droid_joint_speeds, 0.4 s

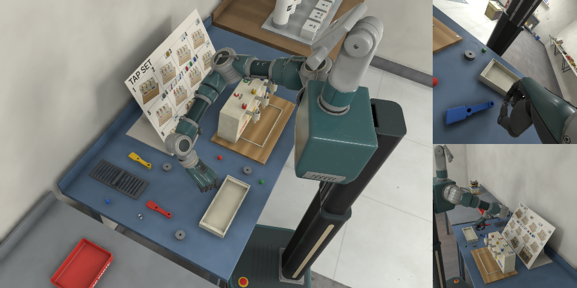R joints 63 30 -99 93 103 -73 -102, 352 -25 844, 0 -1 -100, -93 37 0, 1, tips 18 34 106, 18 57 108, 6 44 67, -10 41 59, -22 41 54. Torso joints 800. Base. Camera 304 675 2042, 2 -60 -80, -99 -13 7

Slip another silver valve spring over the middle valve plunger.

[0.15, 0.71, 0.02, 0.71, 0.05, 0.02, 0.20, 0.99, 0.000, 0.000, 0.000, 0.000, 0.000, 0.000, 0.000, 0.000, 0.000, 0.000, 0.000, 0.000, 0.000, 0.000, 0.000, -0.002, 0.000, 0.000, 0.000]
